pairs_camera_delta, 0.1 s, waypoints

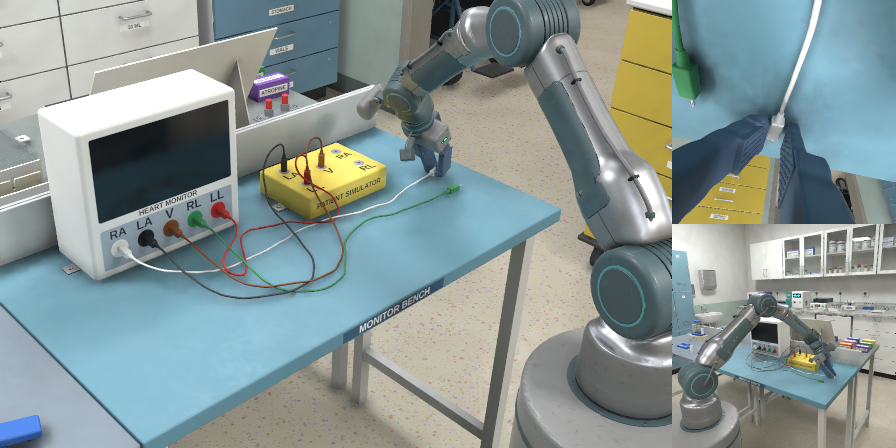R 202 -124 1781, 28 53 80, -72 -43 54, 17. Base. Camera 805, 3 -86 -50

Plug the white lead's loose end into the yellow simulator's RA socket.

position x=+0 y=+2 z=+1 rotation rx=-0.3 ry=+0.2 rz=+0.6 grip=-17 | base forward=+0 left=+0 turn_left=+0.0
